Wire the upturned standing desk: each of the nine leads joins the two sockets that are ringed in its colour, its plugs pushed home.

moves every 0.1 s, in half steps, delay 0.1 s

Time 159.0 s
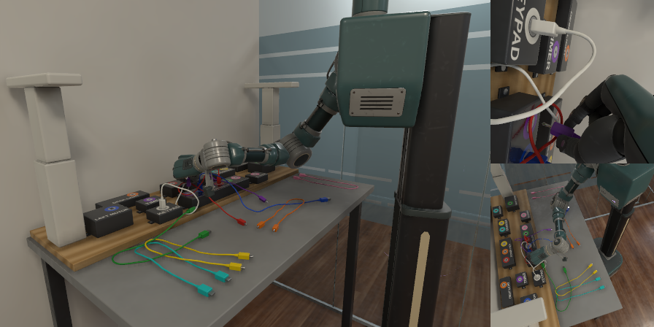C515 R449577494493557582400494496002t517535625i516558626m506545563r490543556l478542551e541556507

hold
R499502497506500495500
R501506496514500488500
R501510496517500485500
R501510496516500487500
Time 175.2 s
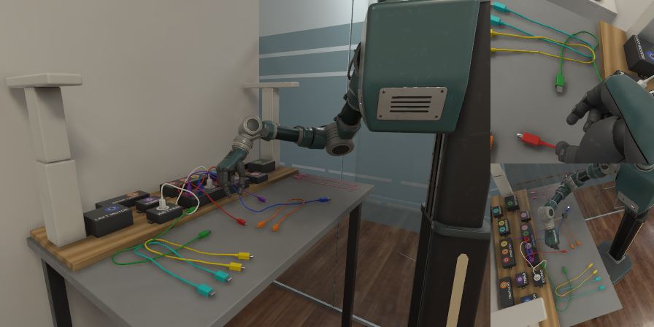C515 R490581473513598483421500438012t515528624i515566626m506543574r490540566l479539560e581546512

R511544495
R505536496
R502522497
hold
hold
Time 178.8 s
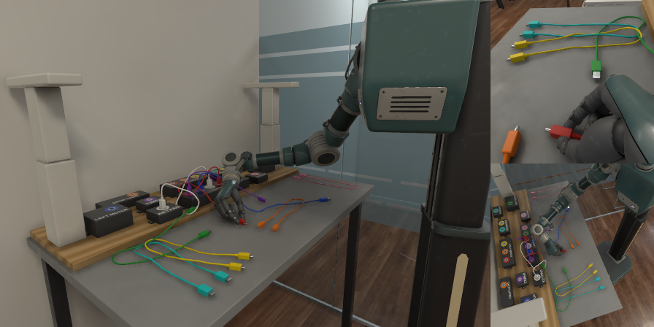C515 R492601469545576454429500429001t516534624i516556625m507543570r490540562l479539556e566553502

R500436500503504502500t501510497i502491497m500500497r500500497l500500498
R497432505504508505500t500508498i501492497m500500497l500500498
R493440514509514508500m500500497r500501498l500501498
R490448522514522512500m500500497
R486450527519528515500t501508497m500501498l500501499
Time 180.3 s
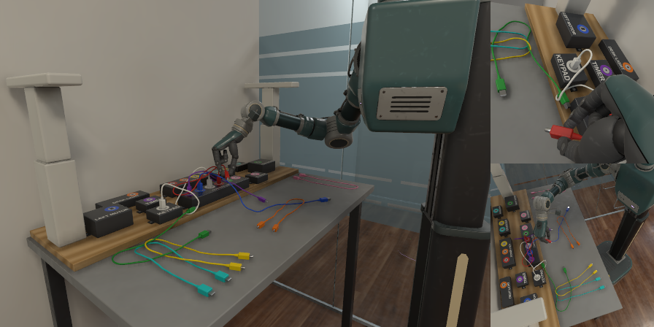C515 R482567487503598481402500482002t515534624i516557625m507545564r490543556l478542551e581541517

hold
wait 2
R502498497
B501500500
B507501500
B517502500
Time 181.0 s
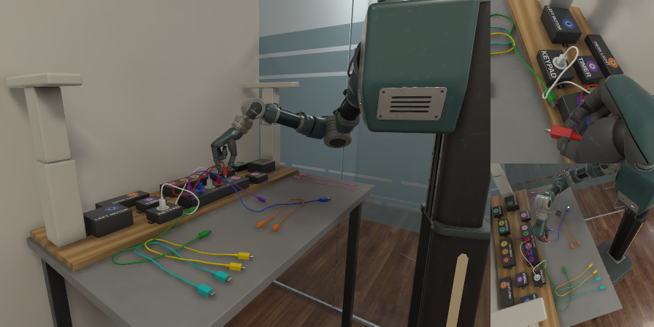C515 R481565489502599485401500487002t515534624i516557625m507545564r490543556l478542551e581540518

B530505500
B540507500
B547508499
B549508499
B547508499
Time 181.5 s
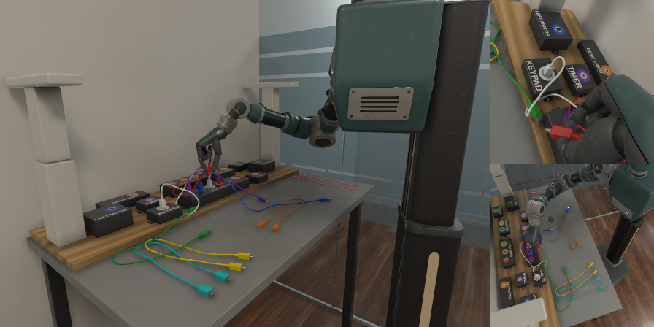C515 R465565491501599485401500487002t516533624i516557625m507545564r490543556l478542551e565540520

B542507500
B533505500
B522503500
B509502499
hold
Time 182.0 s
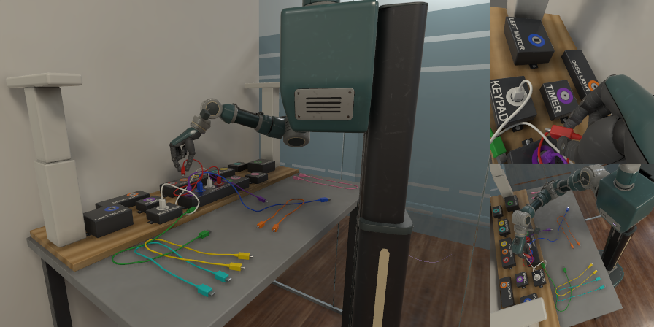C515 R445565494502599485401500488002t516534624i516557625m507545564r490543556l478542551e546540523

hold
hold
hold
Rt502509498i501493498
hold
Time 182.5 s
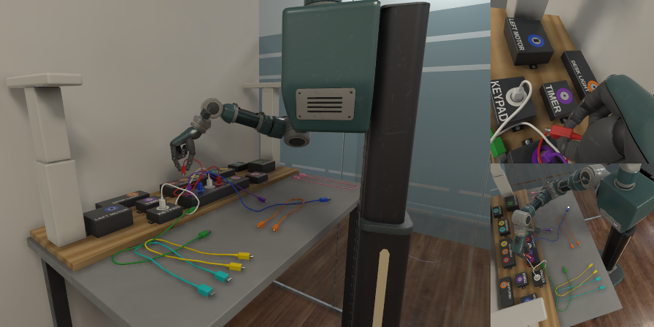C515 R446565494501599485401500488002t516534624i516557625m507545564r490543556l478542551e545540523

hold
hold
R493490507512512501500t500508498i502491497
R485482519522526500500
R481478523526530501500
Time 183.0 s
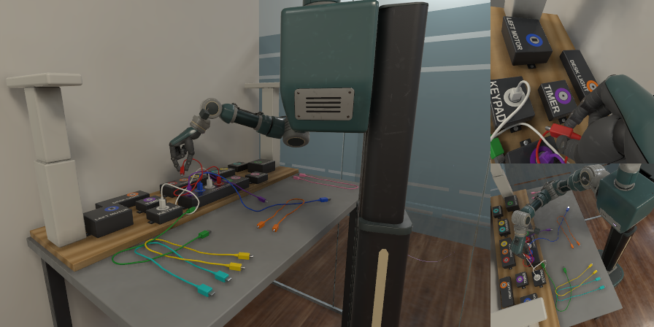C515 R444565495501599488400500491002t517534624i516558626m507545564r490543556l478542551e545540523

R481480523527530499500
R481482523527530499500
R481484523527530497500
R482488526526530494500
R482492526526530494500t499508497
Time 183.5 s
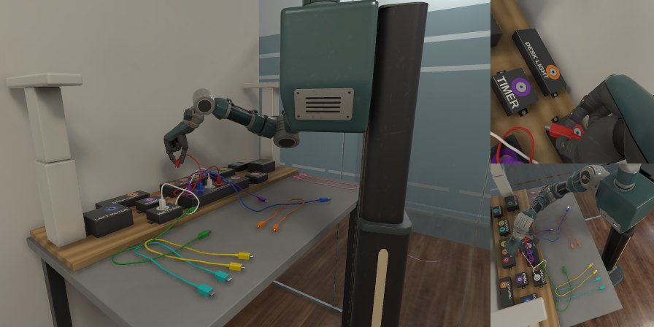C515 R439560503502599511402500518002t517534624i517557626m507545564r490543556l478542551e535541521

R480496525527530492500
R480496525526530491500
R480498525524530490500t500509497i501491497
R480502525524530487500t500509498i501492498
R480506525524530487500
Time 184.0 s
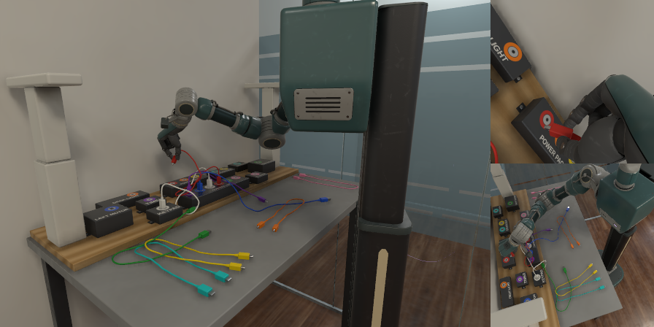C515 R435559511513595529409500542002t517534624i517557626m507545564r490543556l478542551e521541517

R479506527522530486500i501492497
R479508527523530484500
R479512527521530483500
R479516527520530482500
R479518530518530481500
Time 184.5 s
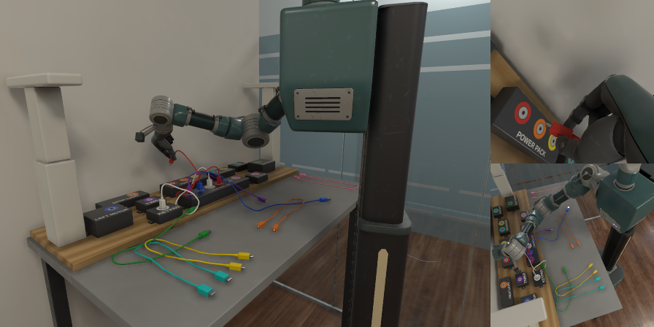C515 R429561520537584540426500568002t517534625i516557625m507545564r490543556l478542551e506538510

R479520527517528483500
R483524525514524483500t497509497
R487538518512518486500
R492552511508512491500
R498552503
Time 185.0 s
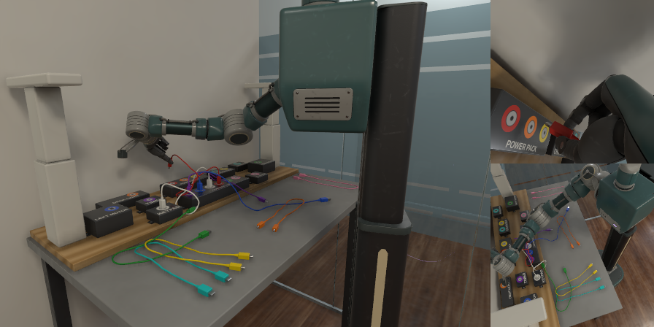C515 R425568527559571539445500583002t517533625i516557625m507545564r490543556l478542551e492534500

R502540501t498511497i501491497m500500499
R504522498t498509498i501492498
R502508497
Rt499509497
hold
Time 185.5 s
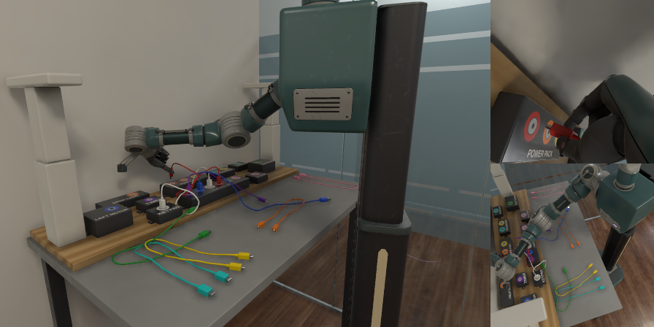C515 R424576528561569539447500585002t516534625i516557626m507545563r490543556l478542551e491535496

hold
hold
hold
R504496498
hold
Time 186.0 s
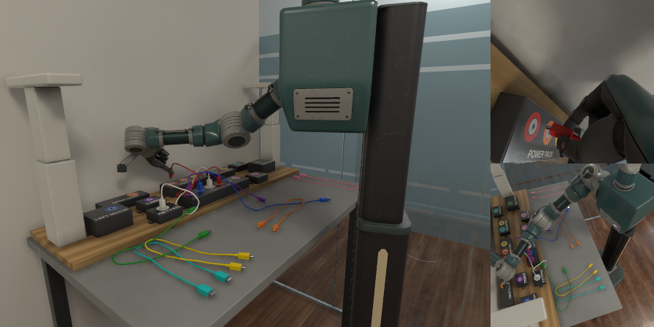C515 R424577528561569539447500585002t516534624i516557626m507545563r490543556l478542551e491535496

hold
hold
R499504494500500490500
R496510492500500483500
R492512490500500478500
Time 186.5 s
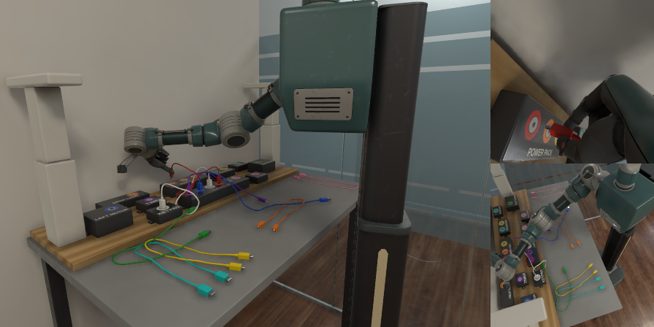C515 R424577528564567538447502585002t516534624i516557626m507545563r490543556l478542551e490535496

R493510493499500480500
R496510495499500487500
R499508497501500496500
R504506498
R504504498
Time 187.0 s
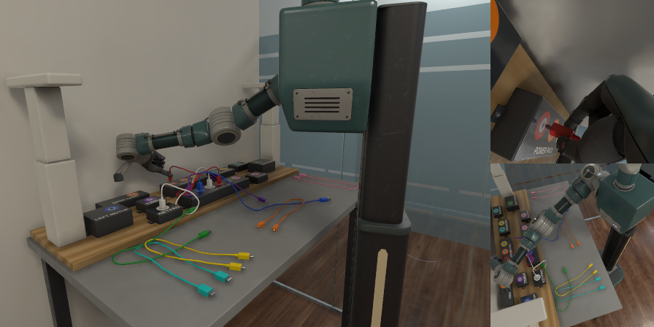C515 R423580527571559538448509585002t516534624i516557626m507545563r490543556l478542551e483531488

R504504501
R506504502
R507502505
R507502505
R505502503
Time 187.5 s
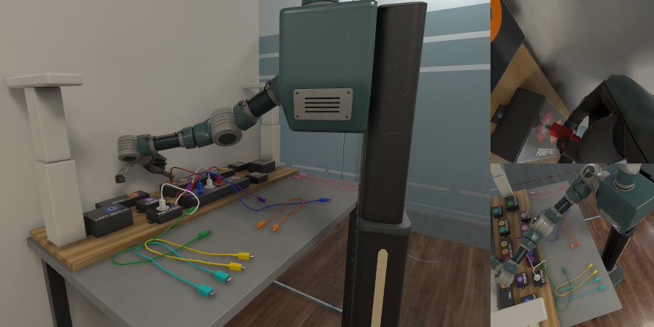C515 R424581528571559538448508585002t516534624i516557626m507545563r490543556l478542551e484532489

R506502502
R504502498
R501504496
R500504493t499510497i502490496
Rt499512496i502488495
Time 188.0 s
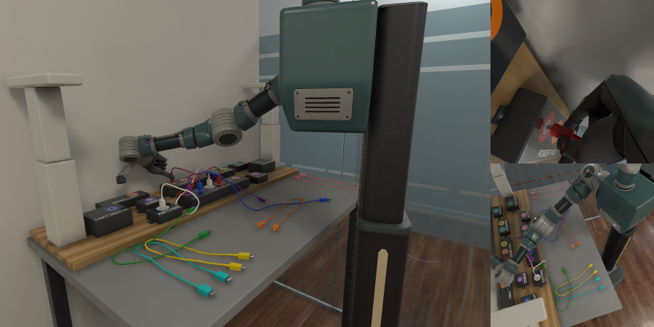C515 R424582528571559538448508585002t516534624i516557626m507545563r490543556l478542551e484532489

R503502495t500514496i503486495
Rt500516495i503485495
Rt501517494i503483494
Rt500518494i502482493
R505502496t501521492i503478490
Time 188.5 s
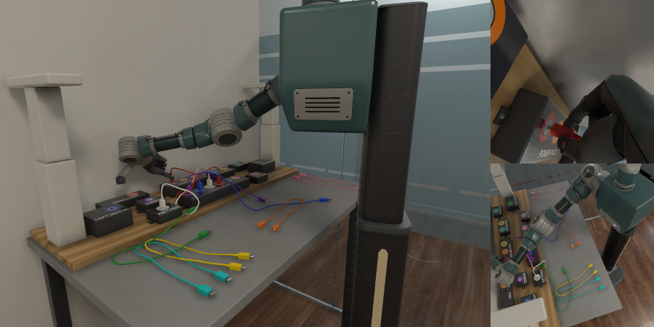C515 R424582528571559538448508585001t516535624i517557626m507545563r490543556l478542551e484532488

R508508496500496500500t503532485i507468483m500500501
R509512494500490500500t504535482i507465480
R510514492498480499500t504535482
R511516491498472499500i507465479m500500499
R513518492498466499500
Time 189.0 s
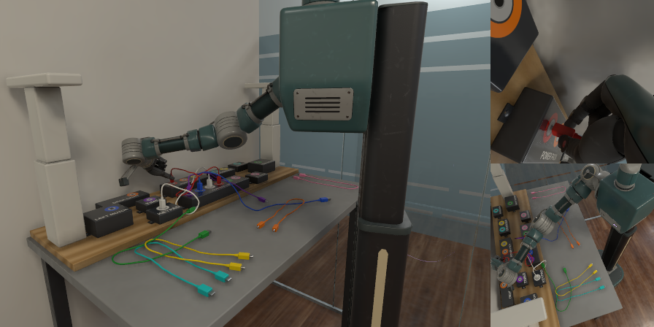C515 R424583528567559546439508579000t515536624i516557626m507545563r490543556l478542551e487535491

R515516493498462499500e555524548
R516514491498458499500
R515514493497462498500
R511514495498476496500t504532484i508463479
hold
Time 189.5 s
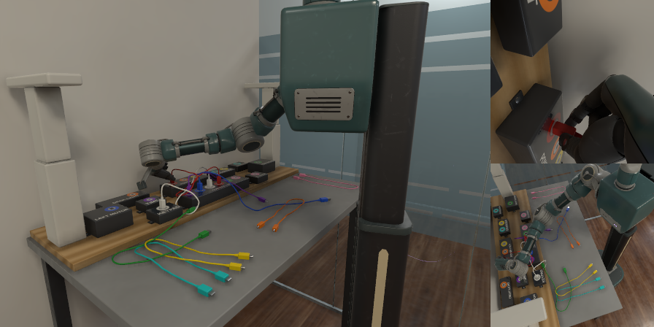C515 R425584527548559565417507555000t516538623i516559626m507545562r490543556l478542551e501541503

hold
R504510498t503524490i506470486
R504506498t501508497i502489497
R504502498t500500499i500501500
R502496497t500499500i500501500
